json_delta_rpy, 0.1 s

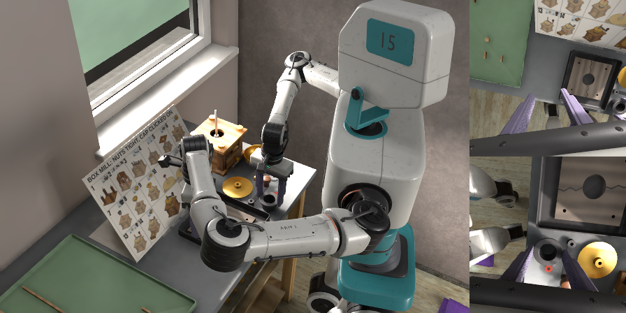R 309 -152 45, -1 0 -100, 94 -33 0, 65. L 450 139 197, 0 0 -100, 5 -100 0, 61. Base. Camera 140 1009 1215, 18 -74 -65, -97 -24 0

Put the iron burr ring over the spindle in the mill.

{"right": {"position": {"x": 6.5, "y": -5.6, "z": 18.3}, "grip": 0.43}}
